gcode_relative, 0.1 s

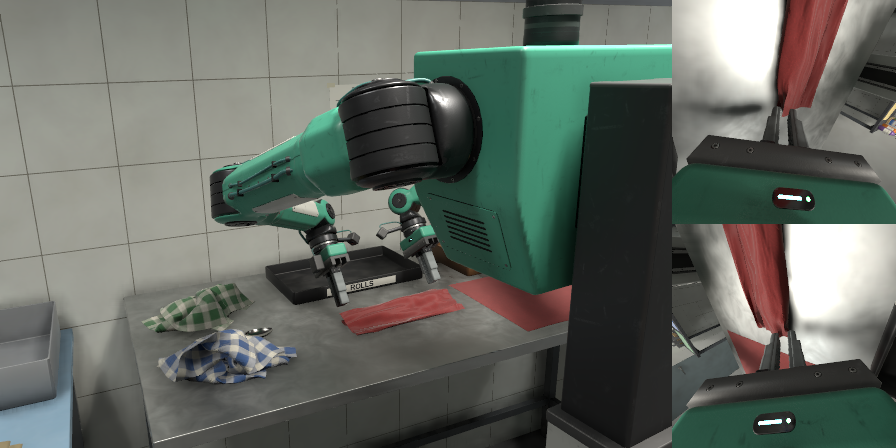R 552 -210 47, -58 -1 -81, 81 0 -58, 12. L 551 55 46, -57 0 -82, -82 0 57, 12. Base. Camera -508 642 567, 85 -46 -27, -48 -87 -3

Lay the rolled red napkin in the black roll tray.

T1 G91 G1 X-3.2 Y0.5 Z1.8 A-0.1 B-3.6 C0.1 S12.3
T2 G91 G1 X-3.6 Y-0.2 Z2.5 A0.1 B-3.6 C0.0 S12.2
